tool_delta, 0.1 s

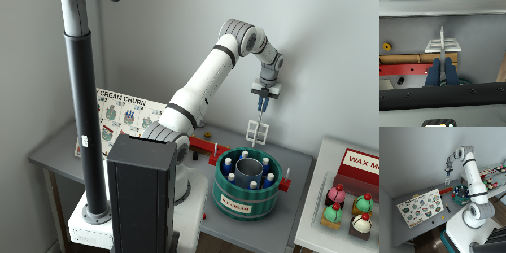R 360 896 1366, 0 100 1, 93 0 -36, 9. Base. Camera 1852, 4 59 80, 100 -6 0

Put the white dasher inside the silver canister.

R494500448500500500491
